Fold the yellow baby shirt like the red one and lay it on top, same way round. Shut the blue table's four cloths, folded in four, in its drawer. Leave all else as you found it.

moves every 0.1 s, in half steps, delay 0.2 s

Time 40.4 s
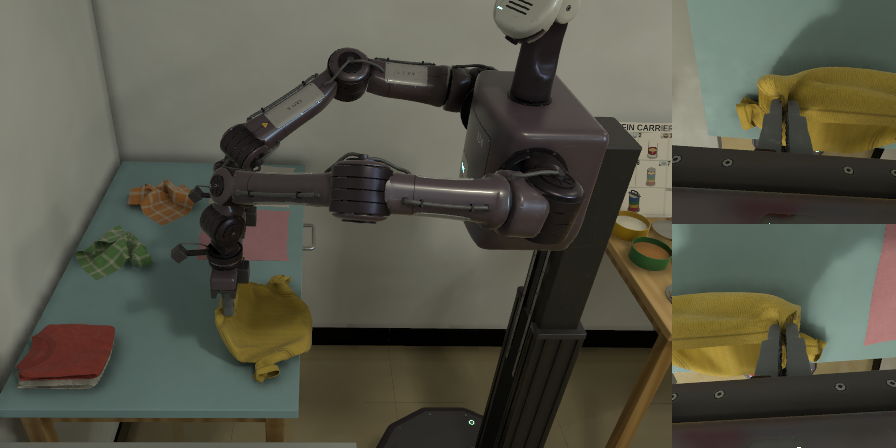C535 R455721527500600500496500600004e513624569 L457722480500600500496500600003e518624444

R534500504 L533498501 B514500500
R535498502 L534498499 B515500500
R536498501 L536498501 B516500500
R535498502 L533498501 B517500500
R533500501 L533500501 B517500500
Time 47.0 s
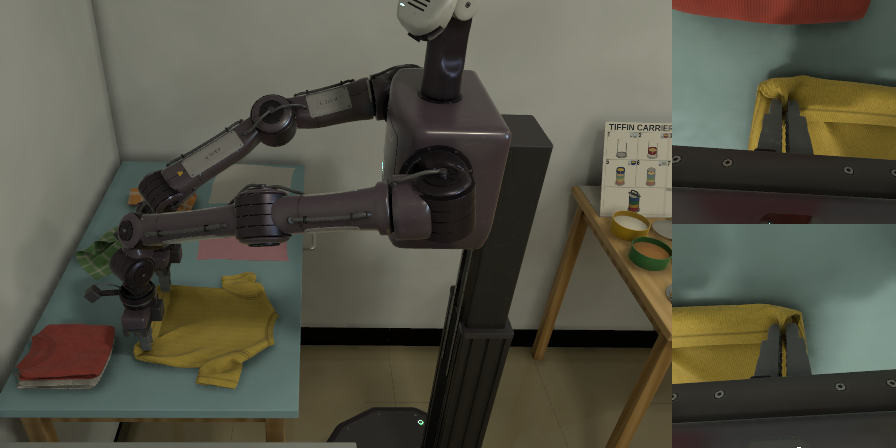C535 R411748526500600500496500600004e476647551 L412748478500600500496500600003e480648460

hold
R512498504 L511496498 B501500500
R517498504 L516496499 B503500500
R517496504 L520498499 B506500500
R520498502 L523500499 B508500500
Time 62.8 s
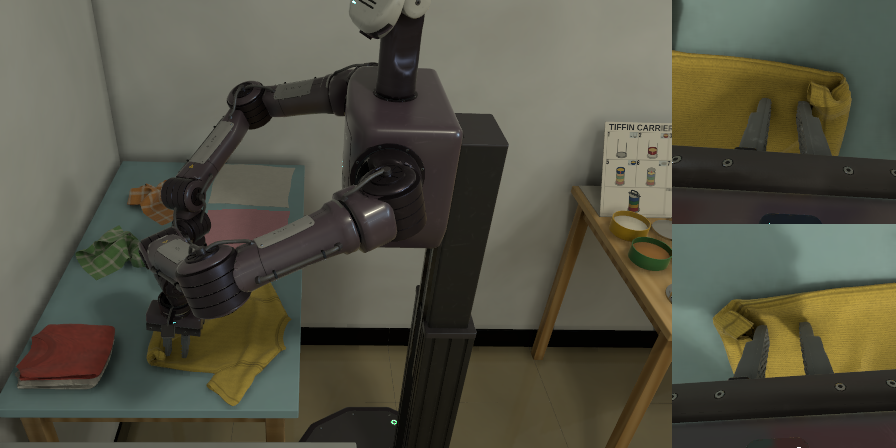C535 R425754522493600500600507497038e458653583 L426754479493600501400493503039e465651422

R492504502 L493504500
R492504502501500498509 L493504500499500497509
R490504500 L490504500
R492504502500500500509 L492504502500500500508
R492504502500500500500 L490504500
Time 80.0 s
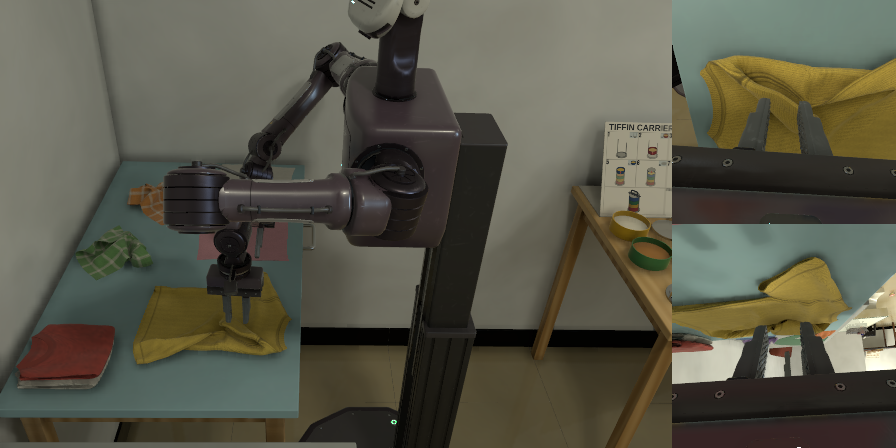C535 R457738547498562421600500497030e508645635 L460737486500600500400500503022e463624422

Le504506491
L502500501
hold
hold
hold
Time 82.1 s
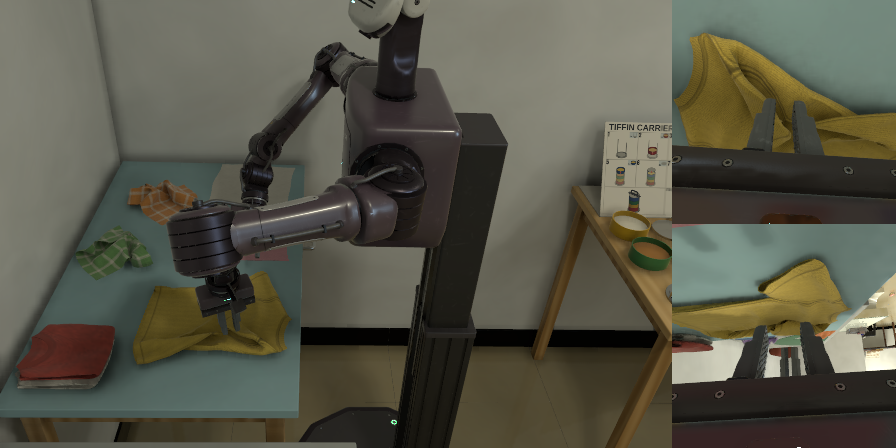C535 R458738547498561421600500497030e508645635 L455741485504600508411507455016e464632419

L491508506501468496497
L492508504499470497500
L491508506499470497500
L491510506499468494500
L491512506499470494500
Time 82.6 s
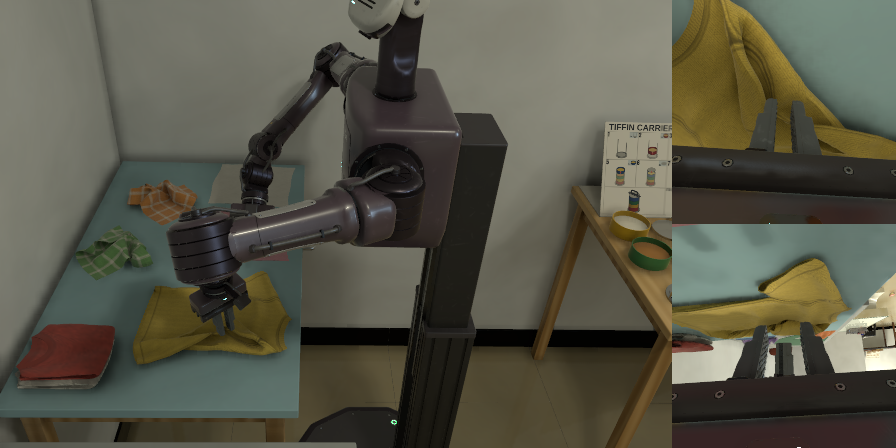C535 R457738547498562421600500497030e508645635 L452743488506599509429511430013e464636420

L497528505499484497500e495518514
L500544500500496500500e496524517
L502536497e499520509
L502518497e499510504
L503510499502500501497e498506506
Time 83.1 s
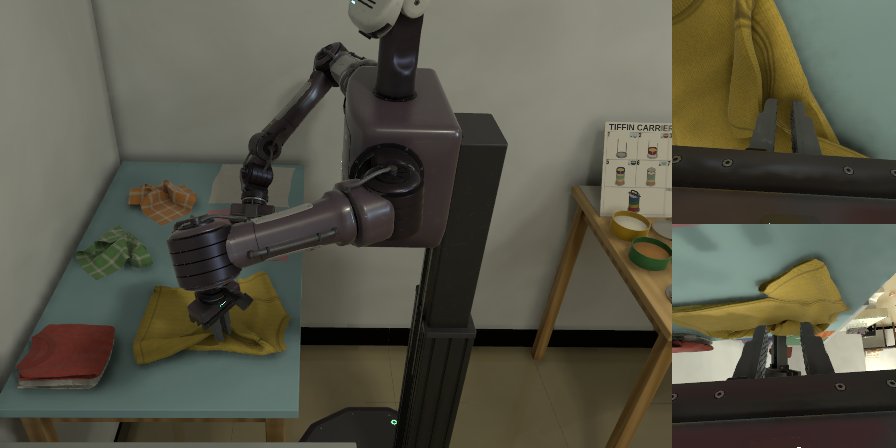C535 R457738547498562421600500497030e508645635 L450751489507599509442512419013e463642422

L503508499502500501508
L504506501500500500500
L507504505500500500518
L509502508
L510502510500500500528
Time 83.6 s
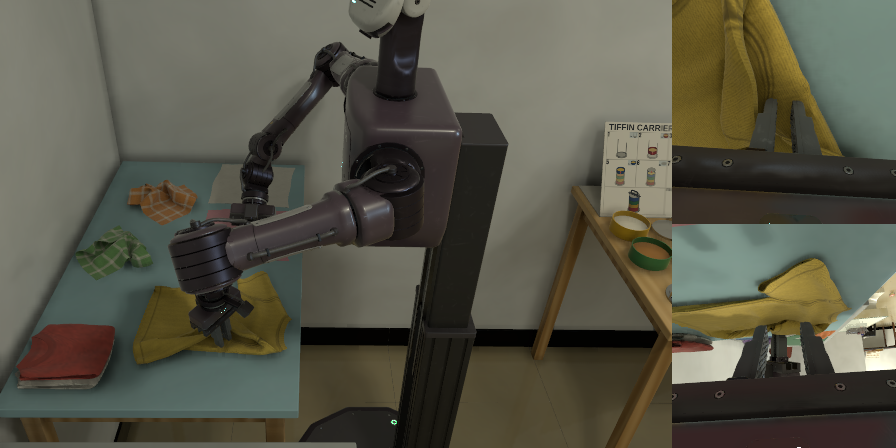C535 R458738547498562421600500497030e508645635 L451753489507599510442512419013e463642423

L512502508
L512500508501500498538
L512500508500500500500
L512502508496500502540
L510504507496500502500
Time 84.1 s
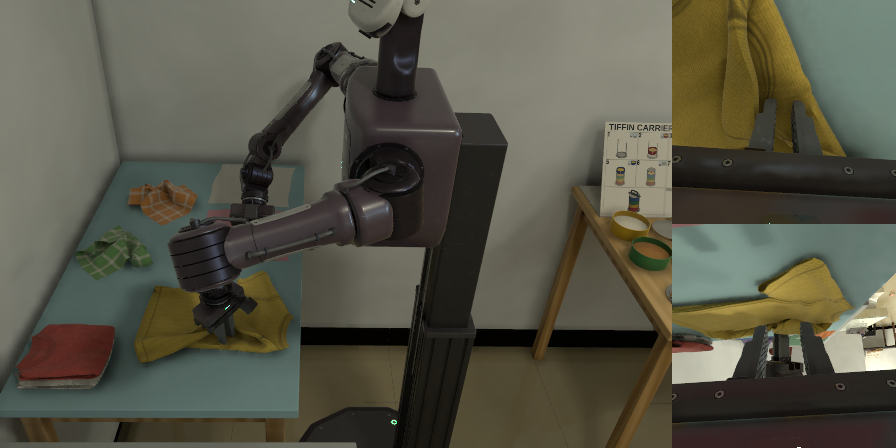C535 R458738547498561421600500497030e508645635 L452753492507599510442512419028e462643425

L508504506499500502521
L509504504499500502500
L509504504497500501510
L513504506
L511504505500500500510
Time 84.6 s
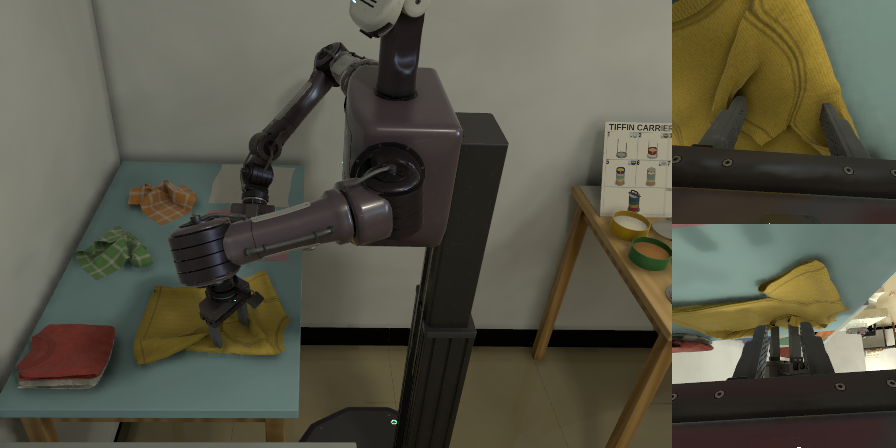C535 R458738547498562421600500497030e508645635 L454753495504600507442508419077e461644429

L513504509500502500500
L510504507500500500510
L512504508500500500500
L511504505500500500510
L512502508
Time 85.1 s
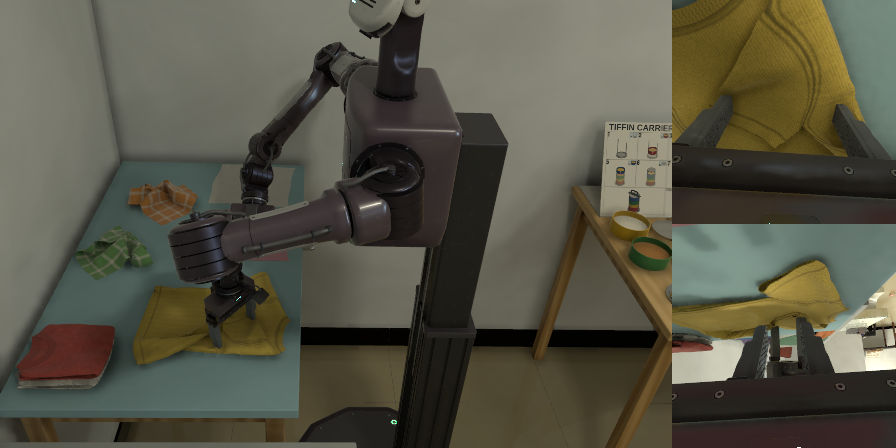C535 R458738547498561421600500497030e508645635 L456753497503600504442505419100e460644431

L508504506501500498500
L509502504501500498500
hold
L504502501
hold
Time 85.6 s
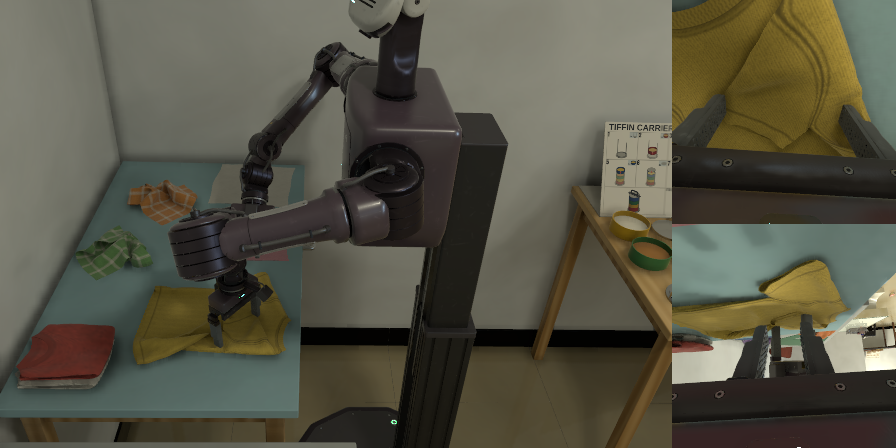C535 R457738547498562421600500497030e508645635 L458753499502600503442504419110e460645433

L504496501
L504468501
L499442497503502499490e499462484
L486450485506514502493
L473474476508526506486
L466486469510530507500
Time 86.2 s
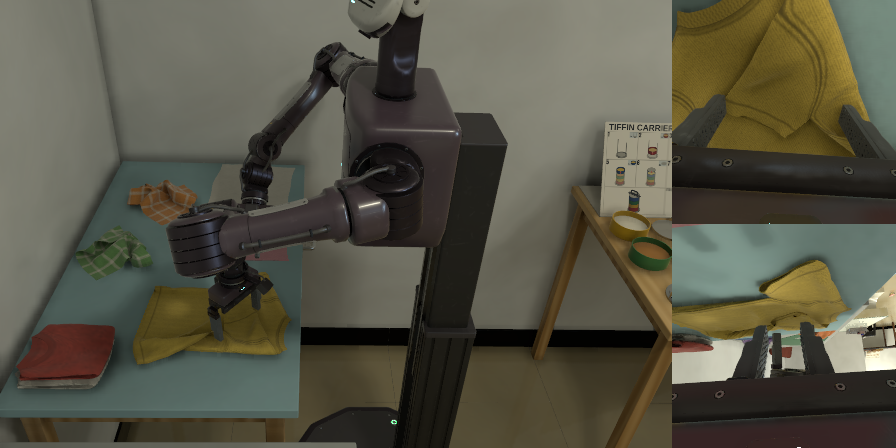C535 R457738547498561421600500497030e508645635 L457745499502600505440505420110e460639429

L464488468512530508485
L463488469512530508500
L464486471512530508488
L464486471512532508500
L466488472510532507493
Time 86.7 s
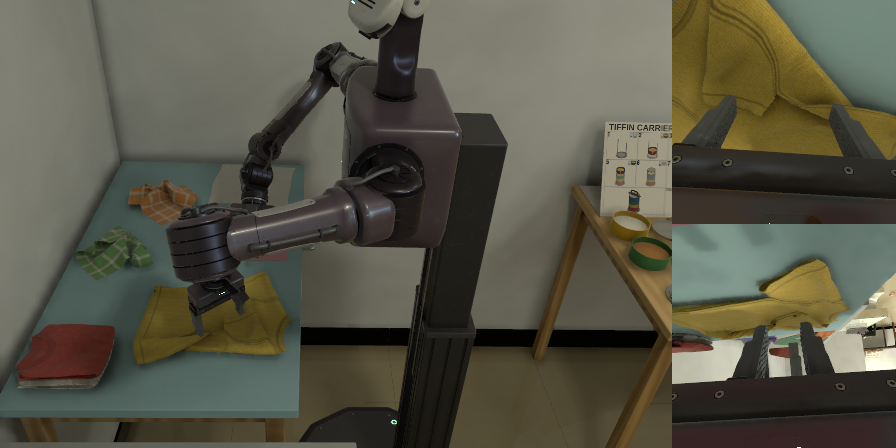C535 R457738547498561421600500497030e508645635 L446741490498599516418508443083e465634417

L464486471510530507500e514484476
L466486472512530508493e515482474
L466486469512530508500e515486479
L466488469512530508493
L466486472512532508500
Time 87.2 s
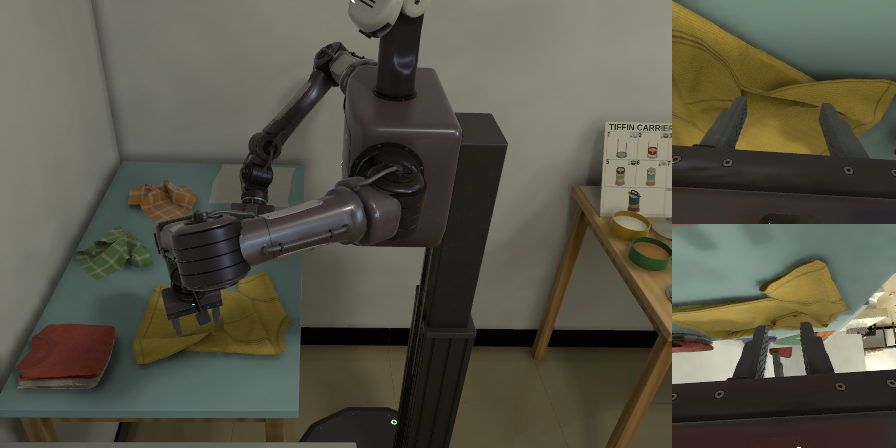C535 R457738547498561421600500497030e508645635 L435737482498596527404506471069e469629409

L467486470510532507493
L467486470510530507500
L466488472512528508494
L465500481518518505500
L463512487523506501493
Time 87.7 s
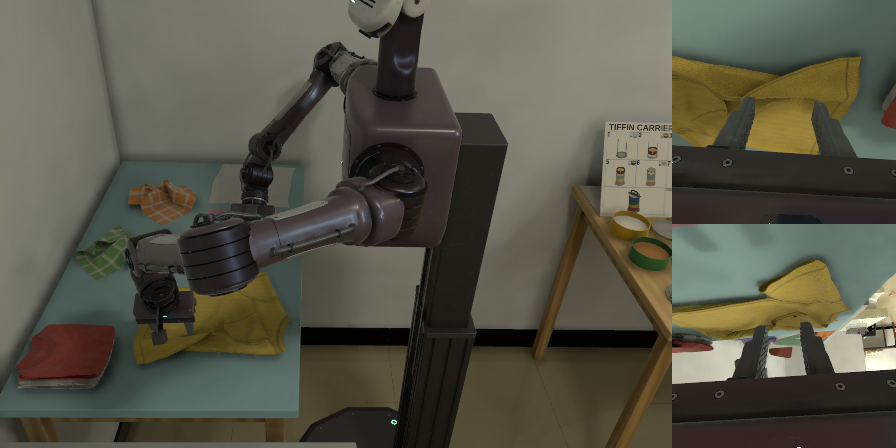C535 R457738547498562421600500497030e508645635 L426734475501593536400502498049e472627405

L461518490526500498500
L462516491527498499493
L462516491526498501500
L461516490526498501494
L462514491526500501500
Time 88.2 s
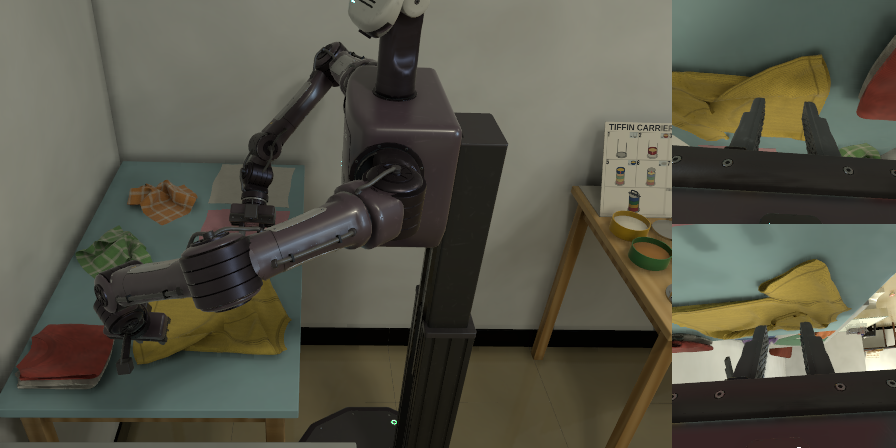C535 R457738547498562421600500497030e508645635 L415738472502583556400501503035e472637405

L467512492524500500500
L480508494514500500500
L494502498504500501500
hold
hold
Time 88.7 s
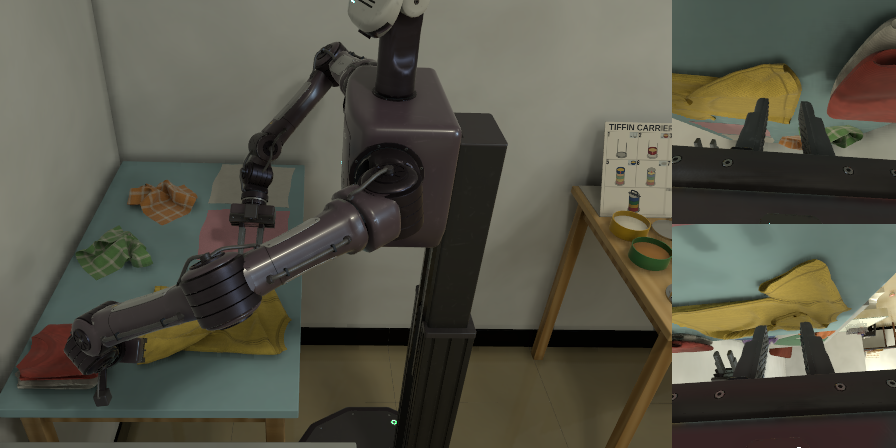C535 R457738547498562421600500497030e508645635 L407741470502571571400500503029e471645409

L504498498
hold
L506504502500494500500
L512514508500482500500
L514520512500474500500
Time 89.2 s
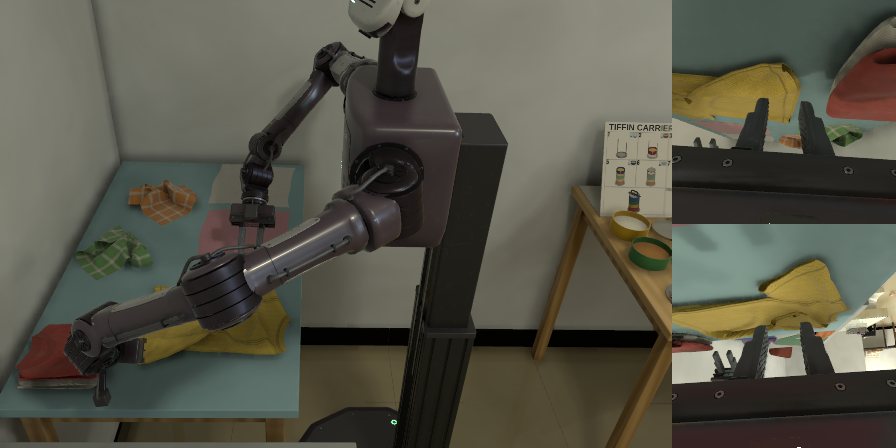C535 R457738547498562421600500497030e508645635 L407742471501571571400500501029e472645408

L515520513500472500500
L515520513500474500500
L514520512500474500500
L510520510499478502500
L507518505
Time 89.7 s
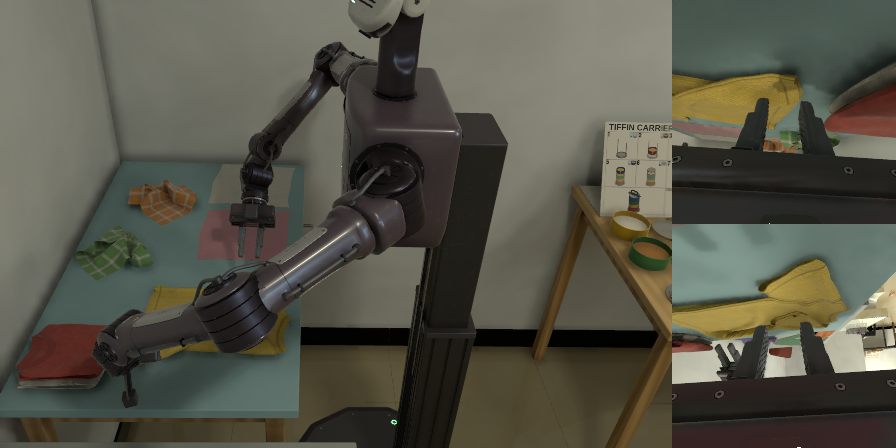C535 R458738547498562421600500497030e508645635 L410747474485571569402500479029e479651401

L503514502
L503510499
L503506499
L503506499
L503506499
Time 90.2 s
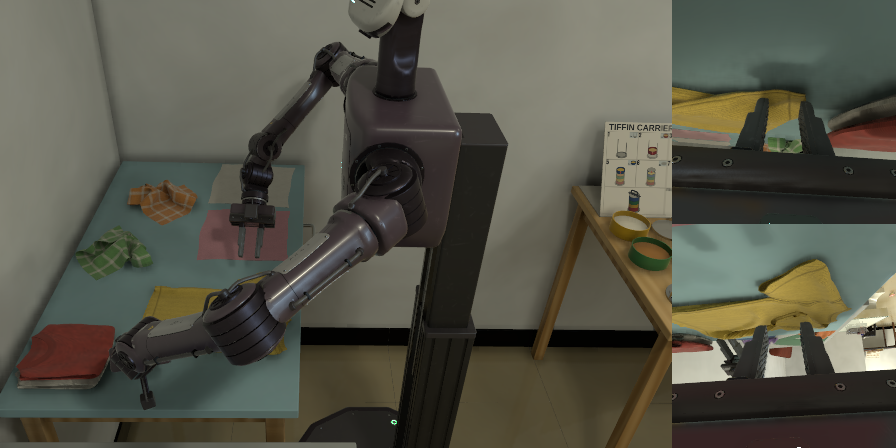C535 R457738547498562421600500497030e508645635 L411751475480571567404500472029e480653401

L503506499
hold
hold
hold
L504504498501500498492
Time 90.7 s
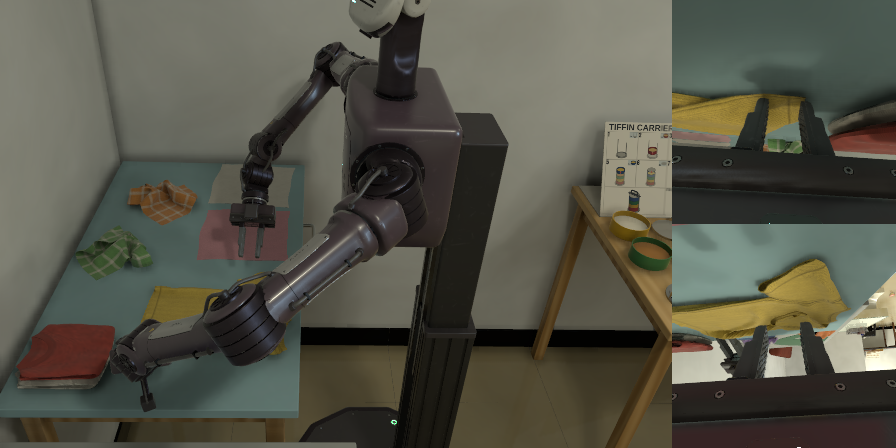C535 R458738547498562421600500497030e508645635 L411752475480571568404499472029e479654402

hold
hold
hold
hold
L504504498498500499500
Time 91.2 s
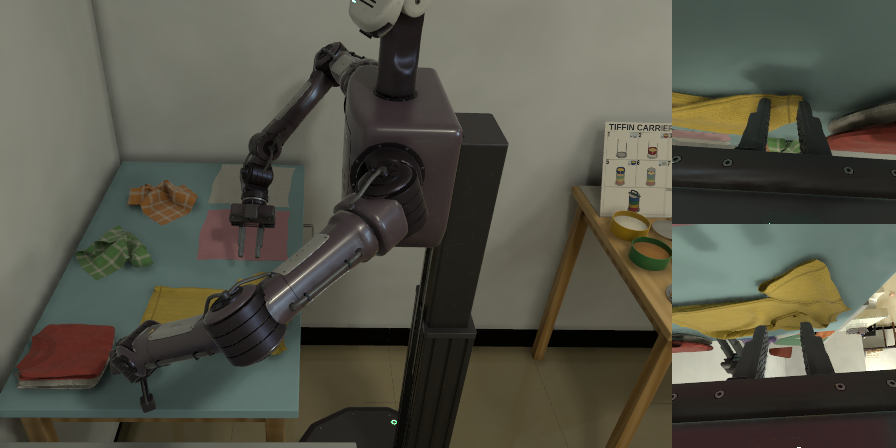C535 R458738547498562421600500497030e508645635 L411752475480570568404500472021e480654401

L504504498498500499495
hold
hold
hold
L506504499498500499494
hold
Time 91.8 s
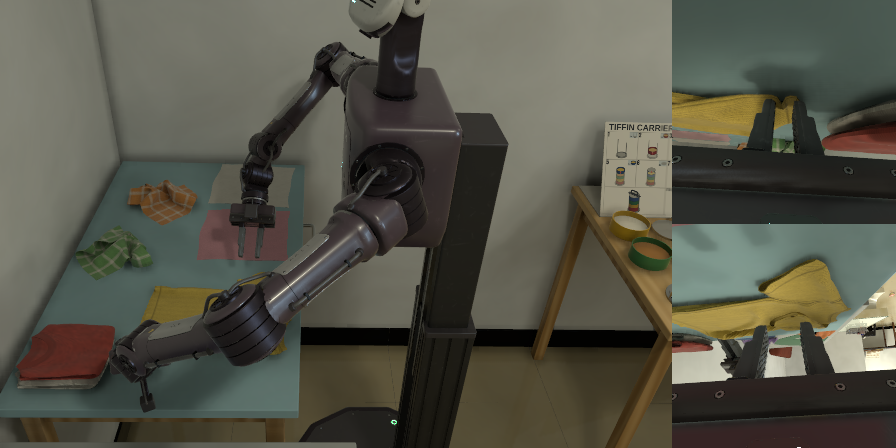C535 R458738547498562421600500497030e508645635 L411752475480570568404499472011e479654402

hold
hold
L504504498501500498497
L504504498501500498497
L504504498498500499500
hold
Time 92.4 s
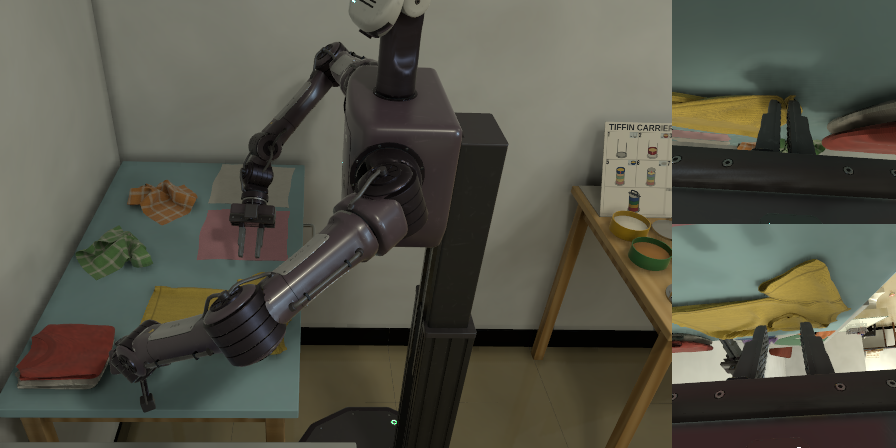C535 R458738547498562421600500497030e508645635 L411752475480570568404500472006e480654402

L504504498498500499495
hold
hold
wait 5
L506500499494502498500
L504492501483506496500
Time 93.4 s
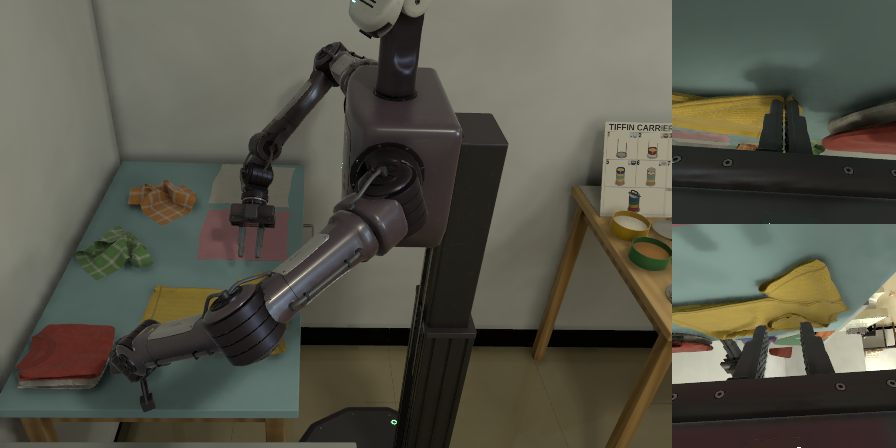C535 R458738547498562421600500497030e508645635 L411752475480571568404500472002e479654402

L502482504476508493500
L501476506474510492500e465458527
L502476504475510495500e465456529
L502476501475510495500e468464532
L502480504475508495500
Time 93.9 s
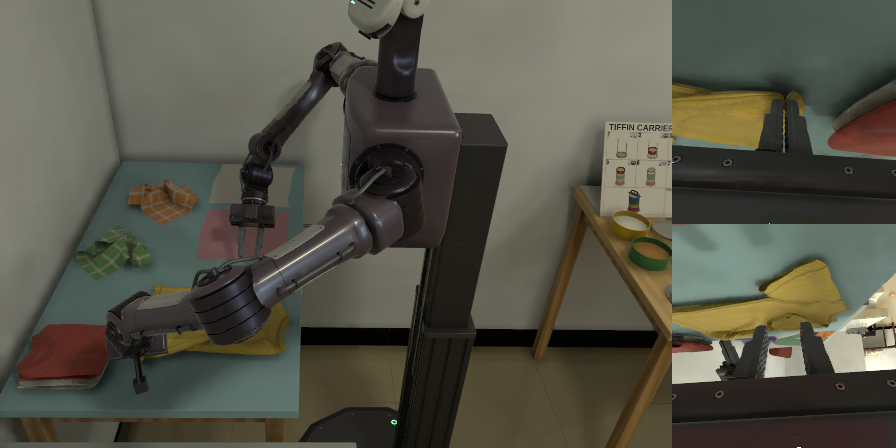C535 R457738547498561421600500497030e508645635 L411748476488584553402500479002e473645406

L500486510475508495500
L500488514475508495500
L500490514473506496500
L500490514472506498500
L500488514475506497500
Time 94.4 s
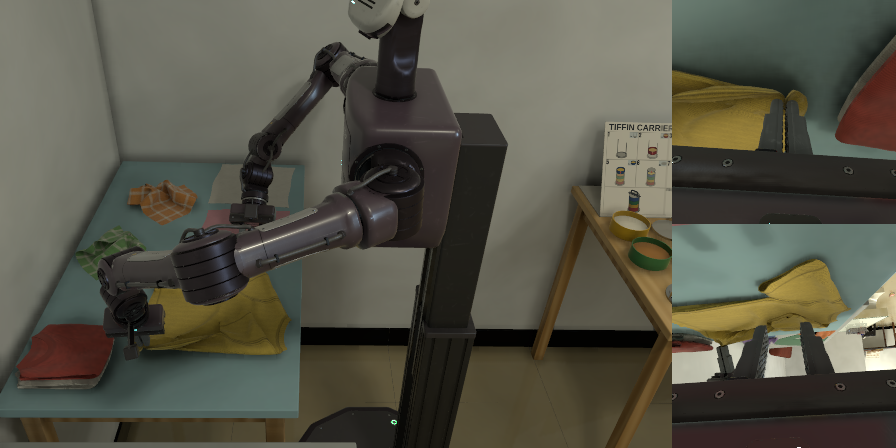C535 R457738547498562421600500497030e508645635 L410744479496596529401500486002e465638417

L500486514475506497500
L500488514473508496500
L499494516475508497500
L500504517477506499500
L500510517478506500500
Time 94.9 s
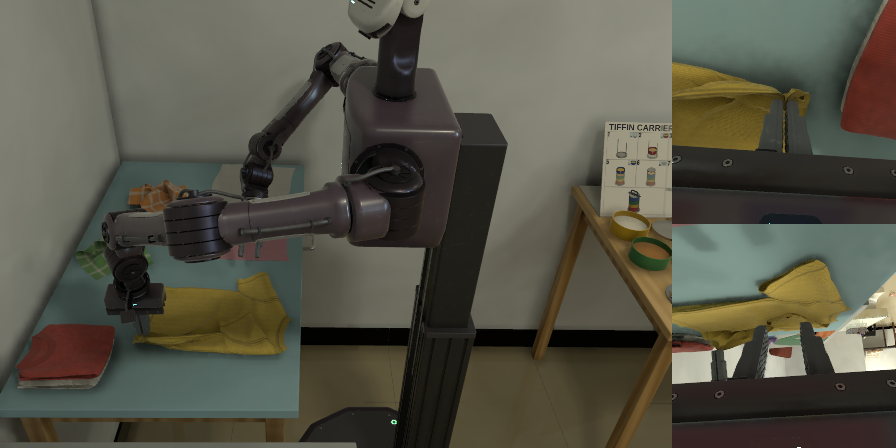C535 R457738547498561421600500497030e508645635 L409742484499600508400500492002e458634435

L500512517478508500500
L500510517478508500500
L500510517478506500500
L501510520478506500500
L502510518478508500500
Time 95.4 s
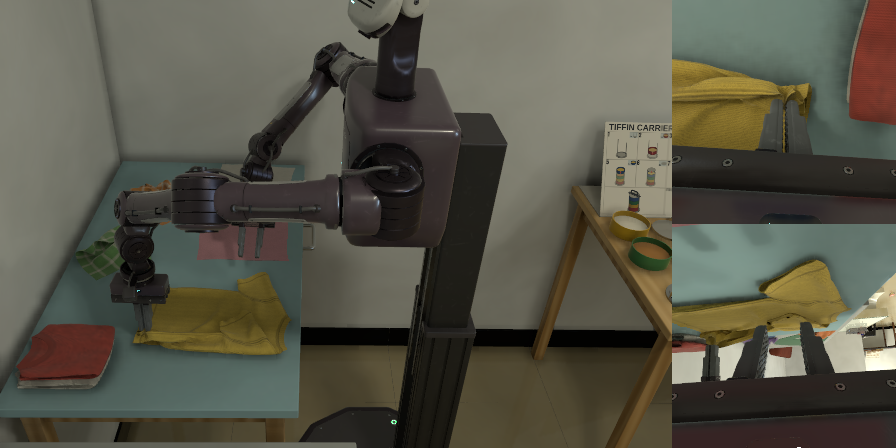C535 R457738547498562421600500497030e508645635 L409745489500599487400500499002e457637455

L501504513484506499500
L503500507493502500500
hold
hold
hold
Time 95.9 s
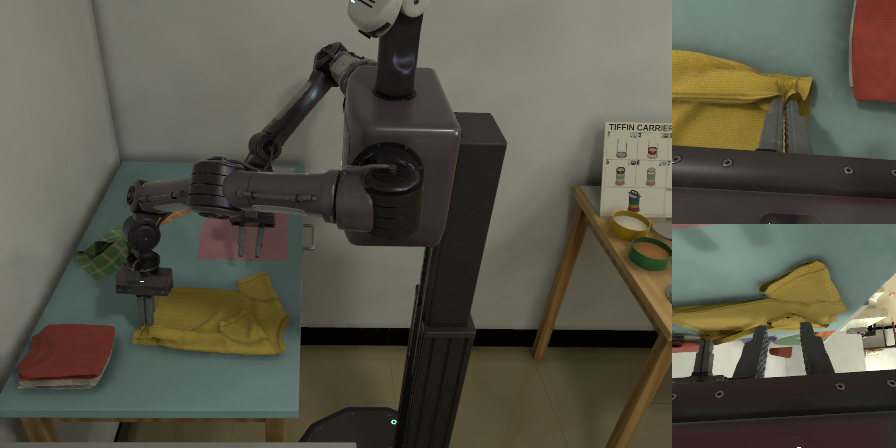C535 R458738547498561421600500497030e508645635 L408747493500597475400500502002e459642469

hold
hold
hold
hold
hold
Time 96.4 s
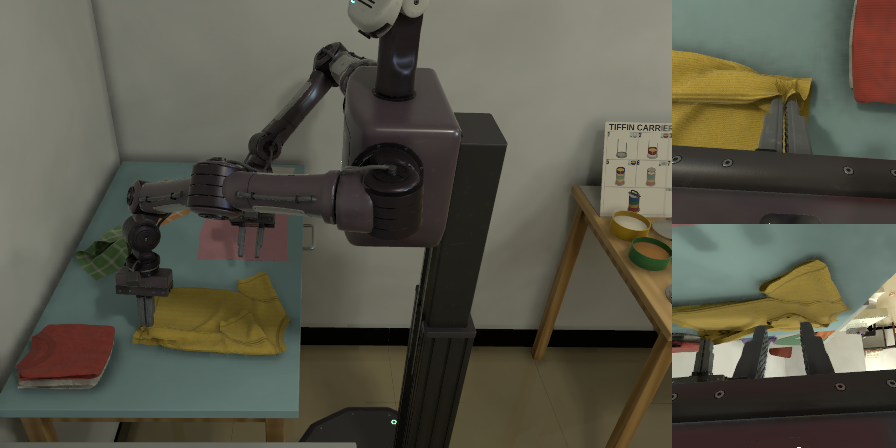C535 R457738547498561421600500497030e508645635 L408747493500597475400500502002e459642469

L505500493
L505500489
L504502488
L502502487500500500510
L504502491500500500508
hold
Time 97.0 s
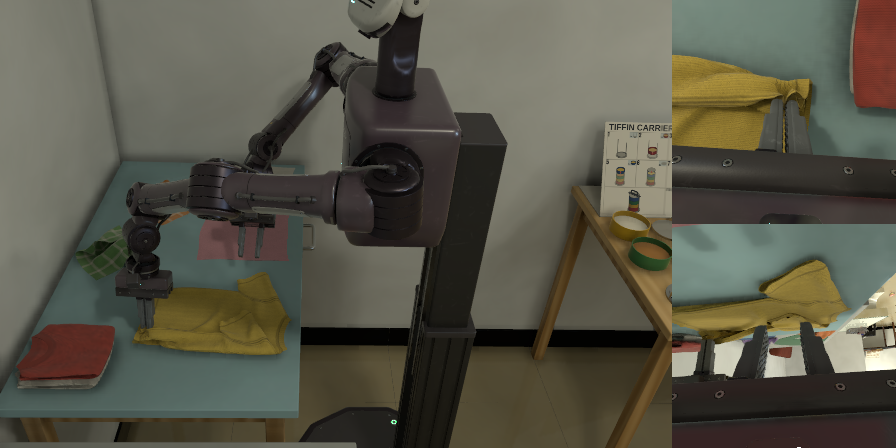C535 R457738547498561421600500497030e508645635 L408747491500597476400500502002e459642467

L504498498
L504498498500500500497
hold
hold
L502498497
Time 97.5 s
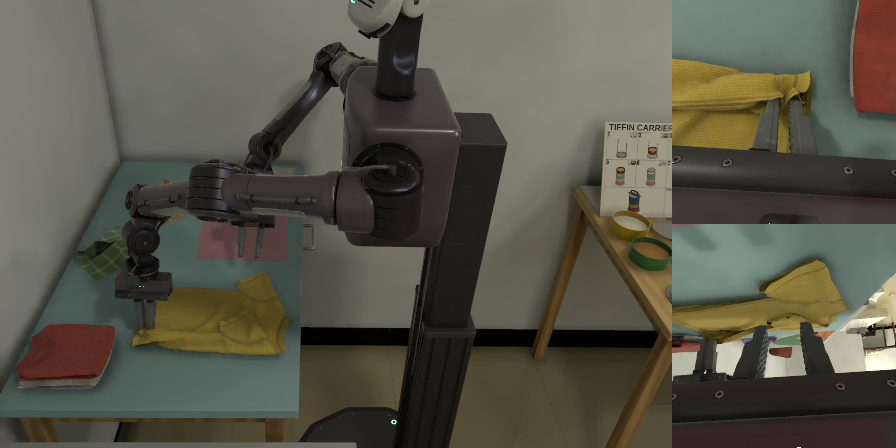C535 R457738547498561421600500497030e508645635 L408748490500597475400500502009e459642467

L502498497500500500510
hold
hold
hold
hold
hold
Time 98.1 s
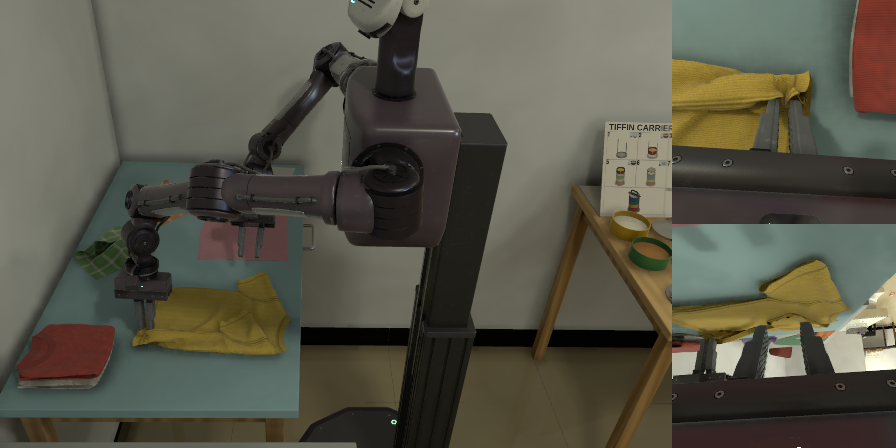C535 R457738547498561421600500497030e508645635 L408748490500597475400501502019e459642467

L504498498502500501510
hold
L504494498
L504480501503500499500
L503464502507500500500
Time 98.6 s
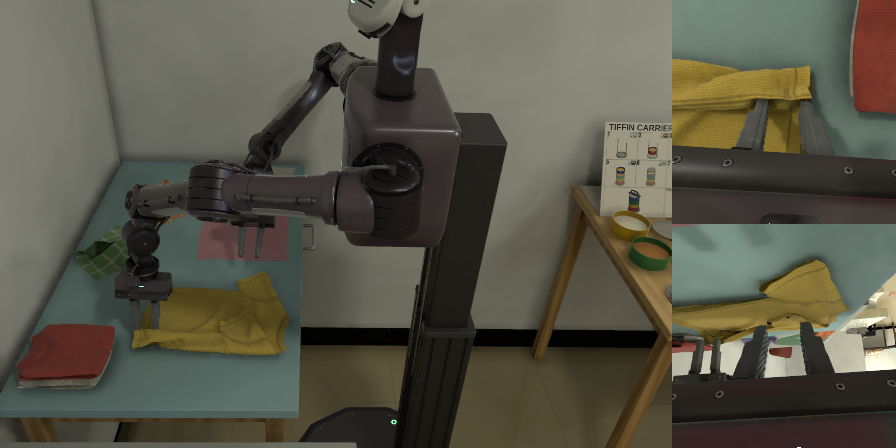C535 R457738547498561421600500497030e508645635 L409747491500597476400500502029e459641467

L502456504509500501500
L504458501510500500497
L510464485516500499500
L514468469520500499496
L516468460523500499500
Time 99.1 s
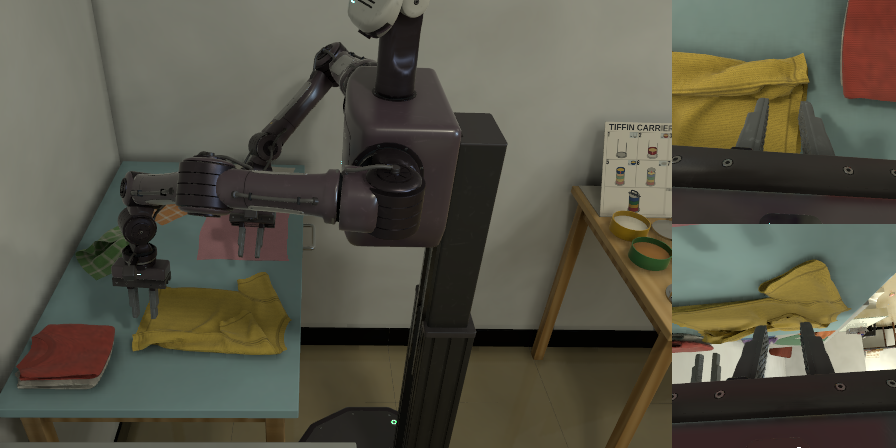C535 R457738547498561421600500497030e508645635 L409737491500599485400500502029e457633455

L516468460523500499496
L514468461523500499500
L514470466522500500500
L509482480514500500500
L506494492
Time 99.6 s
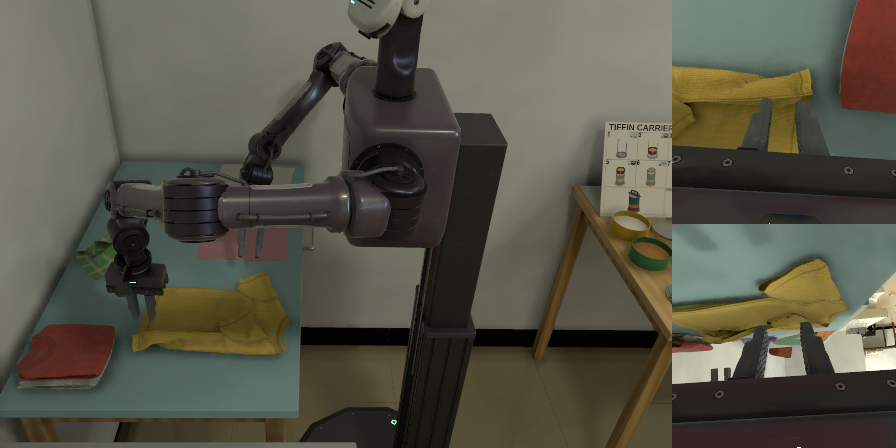C535 R457738547498561421600500497030e508645635 L412729480500600506400500502022e460626428

hold
hold
hold
hold
hold
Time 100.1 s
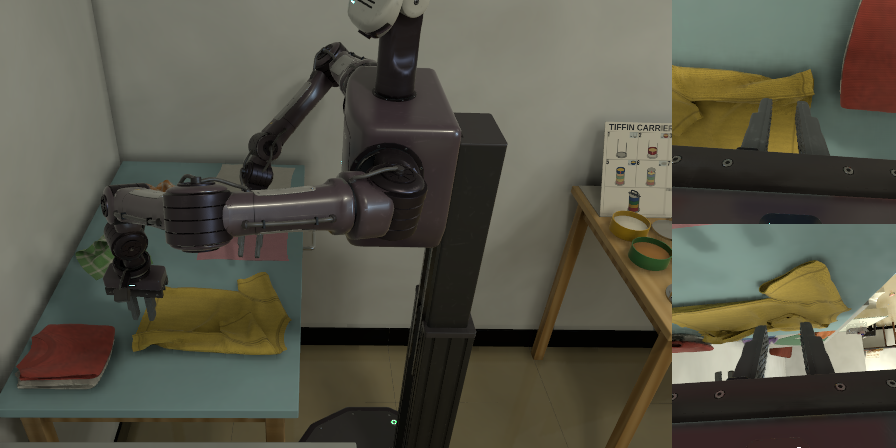C535 R457738547498561421600500497030e508645635 L413728480500600509400500503022e461626426

L501498496
hold
hold
L503500499
hold
L501510496498500499500
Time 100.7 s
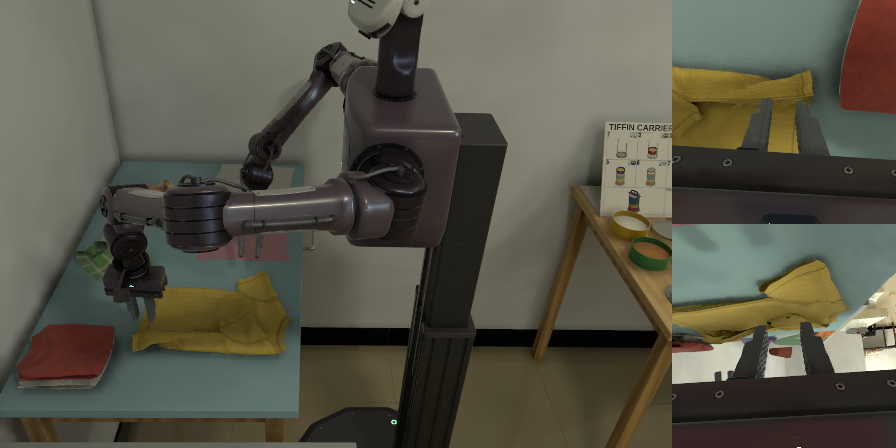C535 R457738547498561421600500497030e508645635 L413728480500600509400500503022e461626426

L494528491496500499500
L489540488494500501500
L489544488492500502500
L489544488492500502503
L490544486493502500500
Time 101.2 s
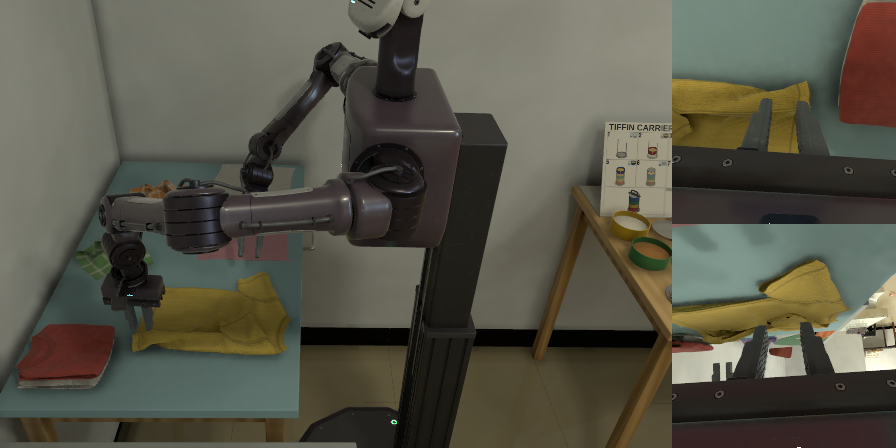C535 R457738547498562421600500497030e508645635 L410736478500600504400500503022e459631431

L494542491494502501500
L499540502
L502532508
L503516514
L503508517
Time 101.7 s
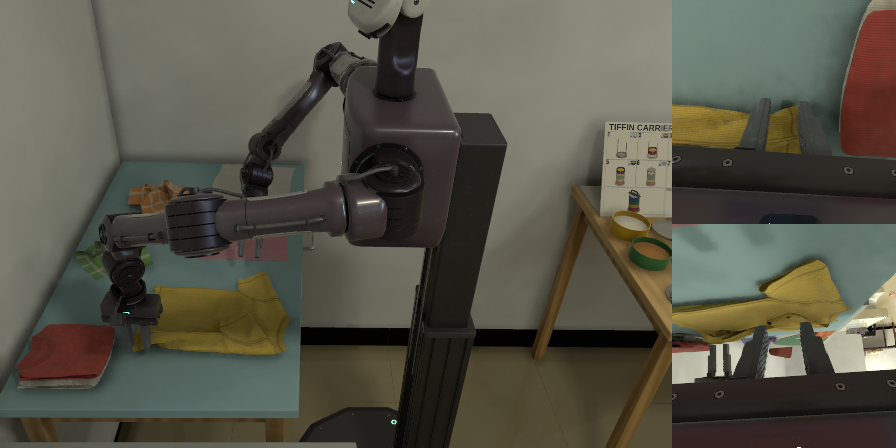C535 R457738547498562421600500497030e508645635 L408748478500600500400500503025e458638438

L504506519
L503506517
L503504517
L504506515
L503508514500498500497
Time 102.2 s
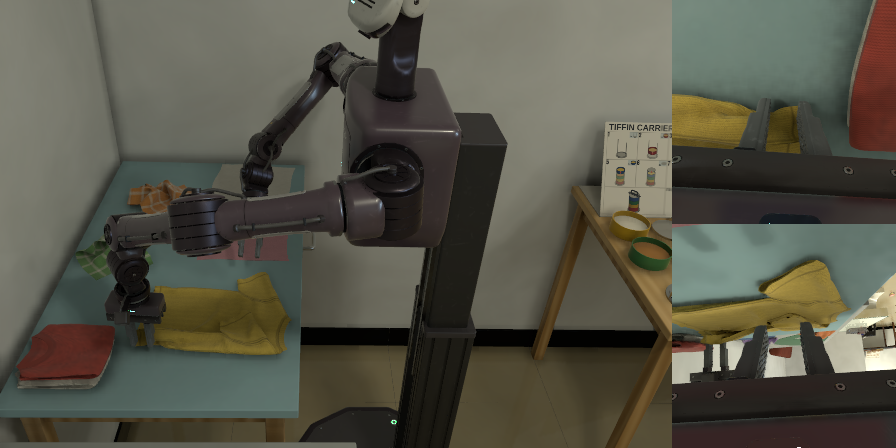C535 R457738547498561421600500497030e508645635 L408750483500600500400500503025e458641442

L503508514
L504508512
L503508509500500500496
L502506504500500500509
L503504499
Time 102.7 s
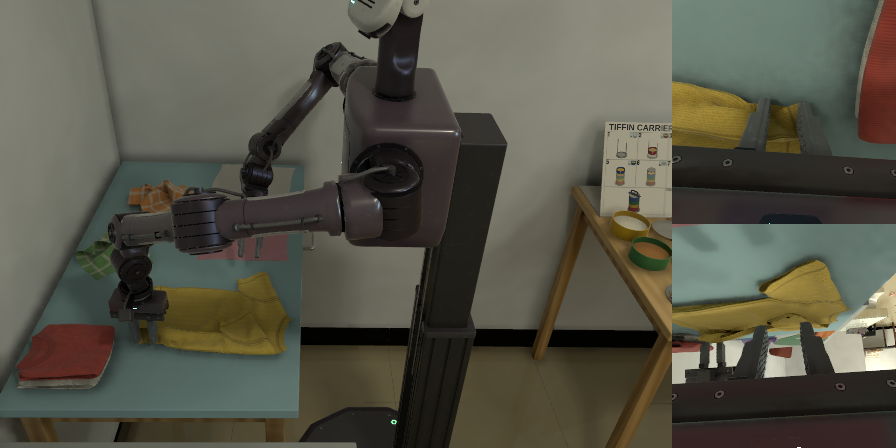C535 R457738547498561421600500497030e508645635 L408753487500600500400500503021e458643446

L504504501
hold
hold
L503492499
L503476499
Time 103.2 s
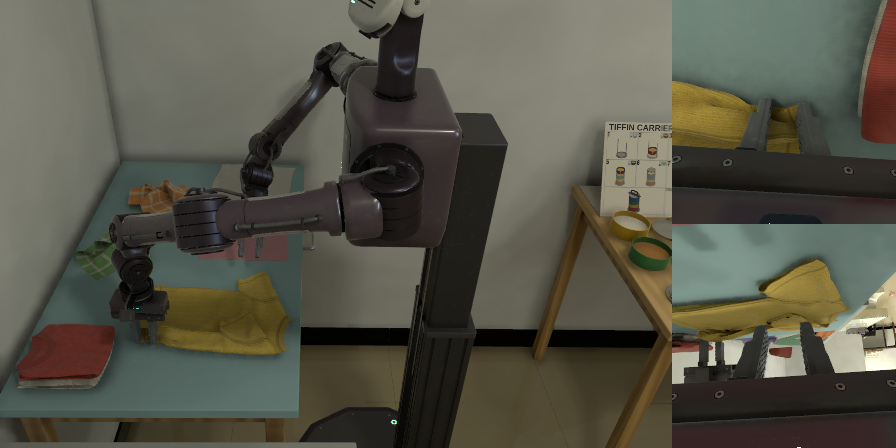C535 R458738547498562421600500497030e508645635 L408753487500600500400500503024e458644447

L502462497
L502456497
L504466498e499478497
Le499488504
Re494498498
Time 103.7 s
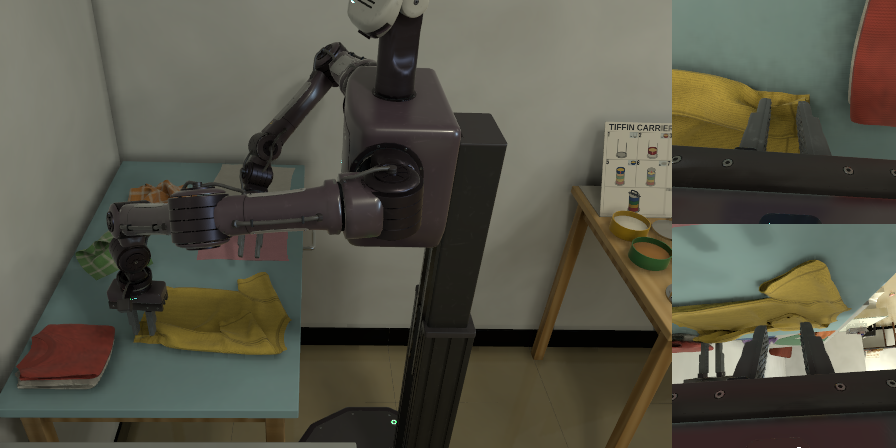C535 R458738547498561421600500497030e508645635 L408745487500600500400500503024e457638444

hold
L501498498
hold
hold
hold
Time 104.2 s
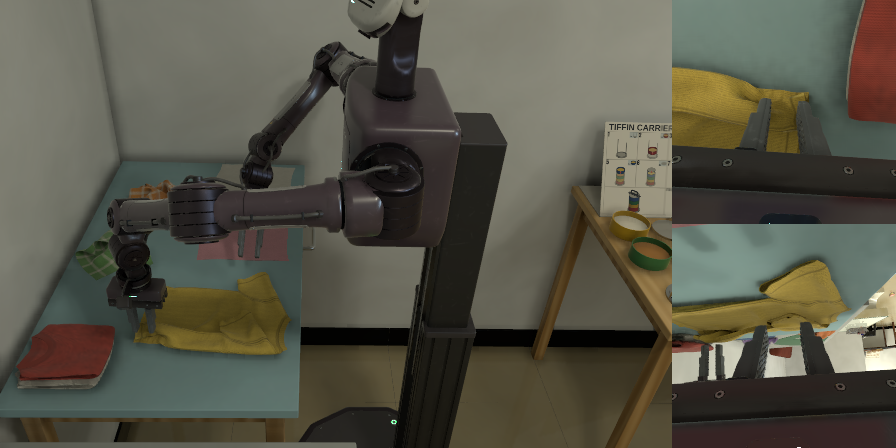C535 R457738547498561421600500497030e508645635 L408745487500600500400500503024e457637445

hold
L503496499
hold
L504498498
hold
L505496493502500501500
R505504496503500499500 L509482477507500500500
R508508496 L514468459512500501500
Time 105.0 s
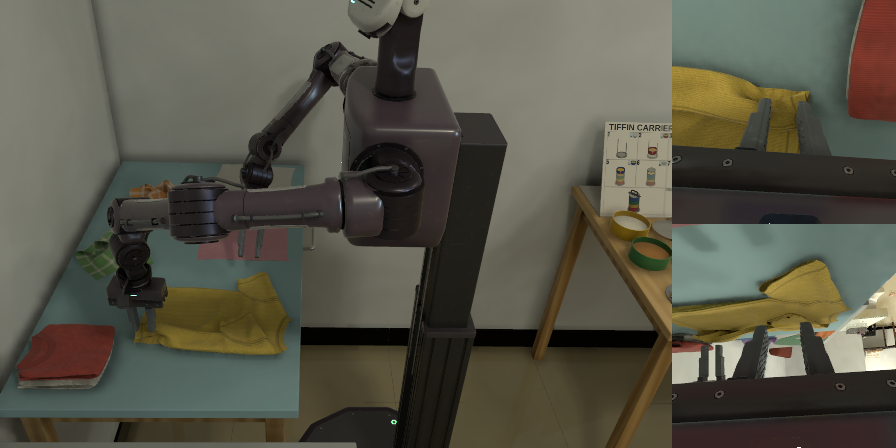C535 R457738547498561421600500497030e508645635 L408744487500600500400500503024e457637444

R509508494504500501500 L518462449514500500500
R509510494507500500500 L520460450514500500500
R511510495 L518460452513500499500
R509510497504500501500 L518460452514500497500
R508510498504500501500 L518460452516500499500
